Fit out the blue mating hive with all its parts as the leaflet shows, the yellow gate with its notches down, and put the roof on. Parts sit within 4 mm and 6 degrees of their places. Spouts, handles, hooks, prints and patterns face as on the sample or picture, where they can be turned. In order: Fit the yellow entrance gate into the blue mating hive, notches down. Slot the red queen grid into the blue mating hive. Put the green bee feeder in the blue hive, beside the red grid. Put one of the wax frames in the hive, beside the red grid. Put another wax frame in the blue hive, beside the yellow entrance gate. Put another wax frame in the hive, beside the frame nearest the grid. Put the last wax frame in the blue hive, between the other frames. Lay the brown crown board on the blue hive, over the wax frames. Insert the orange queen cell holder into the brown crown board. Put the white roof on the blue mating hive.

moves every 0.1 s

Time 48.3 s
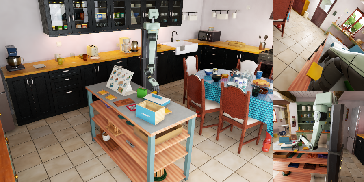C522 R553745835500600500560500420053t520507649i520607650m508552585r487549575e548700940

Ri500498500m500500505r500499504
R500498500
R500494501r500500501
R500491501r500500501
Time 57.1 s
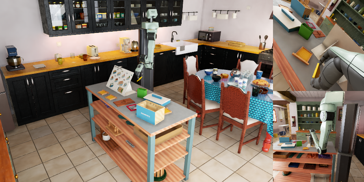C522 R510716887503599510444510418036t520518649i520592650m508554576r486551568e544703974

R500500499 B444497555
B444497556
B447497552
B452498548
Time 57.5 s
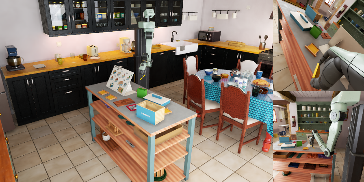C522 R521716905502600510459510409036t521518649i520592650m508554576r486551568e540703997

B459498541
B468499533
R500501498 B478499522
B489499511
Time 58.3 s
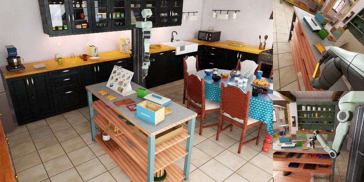C522 R530717917500599510472510404036t521518649i520592650m508554576r486551568e535703999

B481499544
R500499502 B478499550
B476498555
B475498558
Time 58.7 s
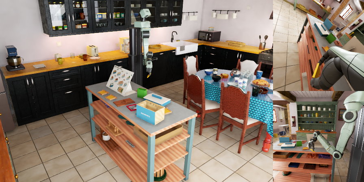C522 R545716928498599510489510401036t521518649i520592650m508554576r486551568e534703999

B475498556
B477499552
B479499547
B482499542
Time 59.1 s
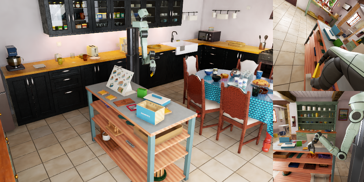C522 R556716940497599510505510401036t521518649i520592650m508554576r486551568e530703999

B486499534
B492499522
B497499511
R500500499 B498499505
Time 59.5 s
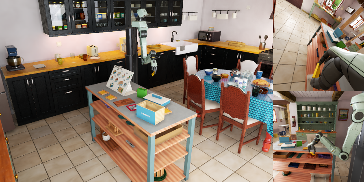C522 R560716944496600509510510401036t521518649i520592650m508554576r486551568e528703999

B494499506
B489499510
B485499512
B480499513
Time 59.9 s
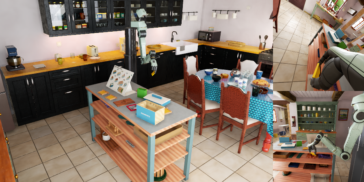C522 R559716949496599509514510401036t521518649i520592650m508554576r486551568e525703999

B475499516
B471499519
B467499521
B462499524
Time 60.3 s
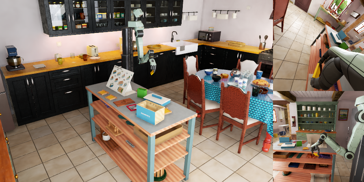C522 R555716959495599509521510403036t521518649i520592650m508554576r486551568e515703999

B458499528
B455499532
R500500500 B452499535
B449498538
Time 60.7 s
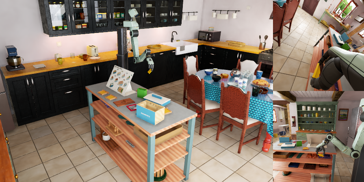C522 R547716974494599508532510406036t521518649i520592650m508554576r486551568e499703999

B446498541
B444498542
B441498544
B440498546
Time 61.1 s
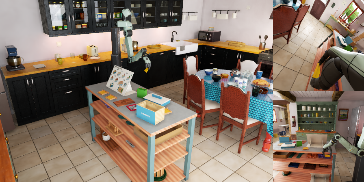C522 R536716991493599507545510411036t521518649i520592650m508554576r486551568e477703999

R500500500 B438497548
B437497550
B435497549
B435497549
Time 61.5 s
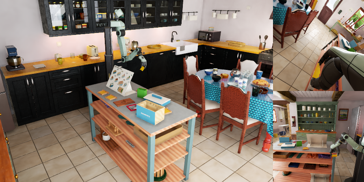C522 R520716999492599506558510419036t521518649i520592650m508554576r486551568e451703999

Rt500518498 B435497550
B436497550
B436497550
B437497549
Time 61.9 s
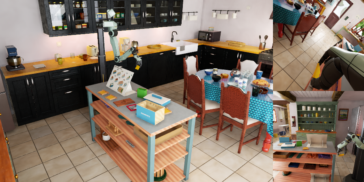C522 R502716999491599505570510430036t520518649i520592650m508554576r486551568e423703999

B438497548
B440497546
B442498544
B444498542
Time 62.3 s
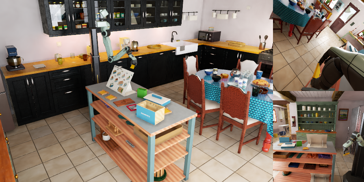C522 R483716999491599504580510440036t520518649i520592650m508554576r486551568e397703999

B447498542
B450498540
B453498536
B456498533
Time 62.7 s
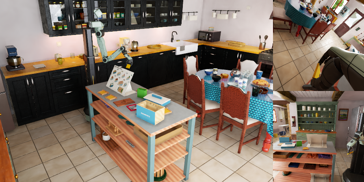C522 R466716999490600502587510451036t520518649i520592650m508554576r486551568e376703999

B460499530
B464499526
B468499524
R501500500 B472499521
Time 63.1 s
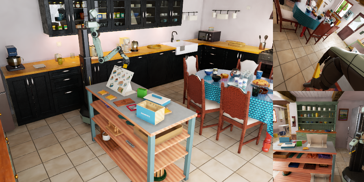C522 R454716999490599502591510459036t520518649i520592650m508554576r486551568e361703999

B477499517
R500500499 B481499513
B486500509
B491500506
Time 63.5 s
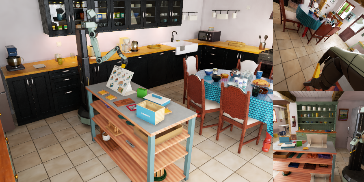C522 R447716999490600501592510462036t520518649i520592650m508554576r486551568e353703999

B495500505
hold
R501500501
hold
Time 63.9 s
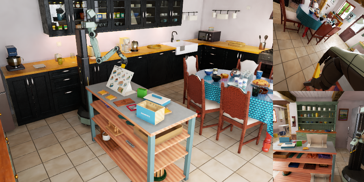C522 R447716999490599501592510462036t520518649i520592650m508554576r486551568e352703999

hold
hold
hold
hold
B500500499
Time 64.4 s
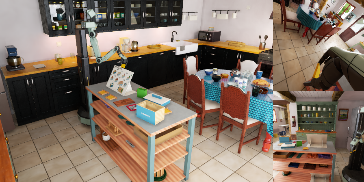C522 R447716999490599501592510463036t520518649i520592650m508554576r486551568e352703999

B500500497
B500500493
B500500490
Rt502518498 B500500487
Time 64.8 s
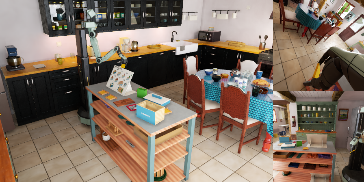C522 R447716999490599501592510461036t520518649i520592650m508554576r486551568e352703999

B500500485
B500500482
B500500479
B500500476
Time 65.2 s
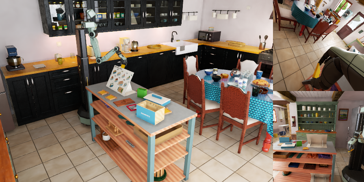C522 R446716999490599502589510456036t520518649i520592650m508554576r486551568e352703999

R500500499 B499500473
B499500471
B500500468
B500500465
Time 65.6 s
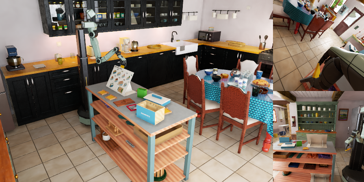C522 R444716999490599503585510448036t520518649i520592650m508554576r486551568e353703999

B500500463
B499500461
B499500458
B499500455
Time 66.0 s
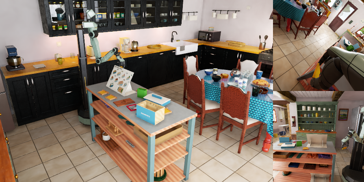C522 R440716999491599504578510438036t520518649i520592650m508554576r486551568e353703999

B500500453
R500500500 B500500451
B500500449
B499500446
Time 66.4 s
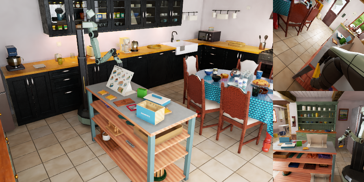C522 R432716990491599505568510427036t520518649i520592650m508554576r486551568e352703999

B499500444
B499500443
B499500441
B500500440
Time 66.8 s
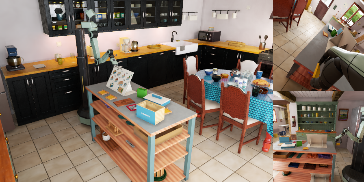C522 R419716971493599507554510416036t520518649i520592650m508554576r486551568e350703999

B500500438
B499500437
B499500435
B499500434
